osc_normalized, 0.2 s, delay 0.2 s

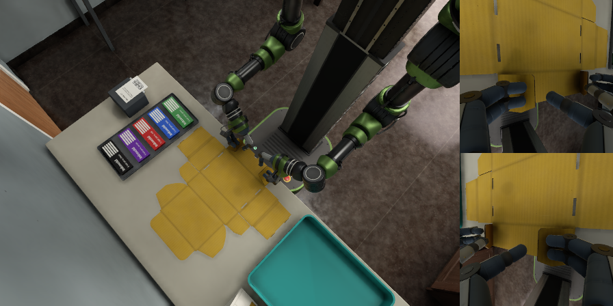R 393 -62 852, 27 43 -86, 13 -90 -41, 27, tips 0 -22 129, 12 22 131, -12 22 131. L 392 61 852, 27 -42 -87, -11 -91 41, 27, tips 0 23 130, 12 -22 131, -12 -22 131. Base. Camera 712 186 1943, -24 -23 -94, -72 69 2

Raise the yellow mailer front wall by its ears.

[0.017, -0.074, -0.006, -0.130, -0.166, -0.071, 0.58, 0.000, 0.000, 0.000, 0.000, 0.000, 0.000, 0.000, 0.000, 0.000, 0.010, 0.074, -0.008, 0.131, -0.166, 0.066, 0.58, 0.000, 0.000, 0.000, 0.000, 0.000, 0.000, 0.000, 0.000, 0.000, 0.000, 0.000, 0.000]
